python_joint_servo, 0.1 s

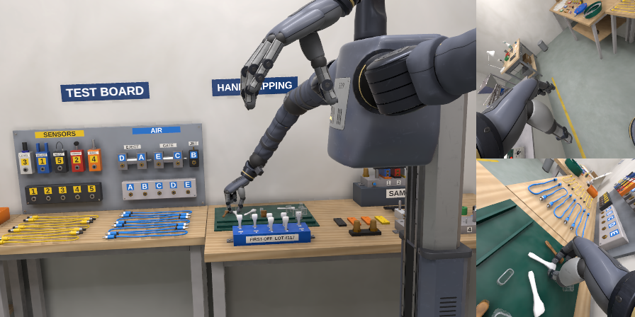R joints 42 79 -105 52 18 33 71, 352 -682 16, 1 0 -100, 99 12 1, 5, tips 15 33 124, 15 61 126, 7 45 62, -10 41 56, -22 41 51. L joints 68 122 -29 139 112 -73 29, 291 366 485, 0 0 -100, -100 0 0, 96, tips 15 12 123, 21 -106 124, 4 -106 125, -13 -107 122, -28 -104 102. Torso joints 807. Base. Camera 393 986 505, -4 -99 -17, -100 4 -4
right.servo_j([0.737, 1.384, -1.832, 0.900, 0.315, 0.579, 1.240])
right.gripper.move(0.005)
right.move_thumb(0.015, 0.033, 0.124)
right.move_index(0.015, 0.061, 0.126)
right.move_middle(0.007, 0.045, 0.062)
right.move_ring(-0.010, 0.041, 0.056)
right.move_little(-0.022, 0.041, 0.051)
left.servo_j([1.181, 2.133, -0.514, 2.424, 1.963, -1.278, 0.508])
left.gripper.move(0.096)
left.move_thumb(0.015, 0.012, 0.123)
left.move_index(0.021, -0.106, 0.124)
left.move_middle(0.004, -0.106, 0.125)
left.move_ring(-0.013, -0.107, 0.122)
left.move_little(-0.028, -0.104, 0.102)
torso.move(0.807)
base.move(0.000, 0.000, 0.000)

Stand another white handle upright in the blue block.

right.servo_j([0.841, 1.369, -1.988, 0.889, 0.396, 0.590, 1.203])
right.gripper.move(0.000)
right.move_thumb(0.016, 0.045, 0.121)
right.move_index(0.017, 0.048, 0.122)
right.move_middle(0.007, 0.044, 0.063)
right.move_ring(-0.010, 0.043, 0.056)
right.move_little(-0.021, 0.041, 0.051)
left.servo_j([1.178, 2.130, -0.509, 2.425, 1.962, -1.279, 0.512])
